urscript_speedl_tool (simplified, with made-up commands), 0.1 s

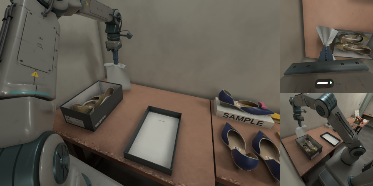R -135 237 724, 0 100 0, -17 0 -99, 2. Base. Camera 449, 0 52 85, 100 -1 0

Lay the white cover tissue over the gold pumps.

speedl(in_tool([-0.050, 0.014, -0.060, 0.00, 0.00, 0.62]), a=5)
rq_move(253)
set_base([0.000, 0.000, 0.00])
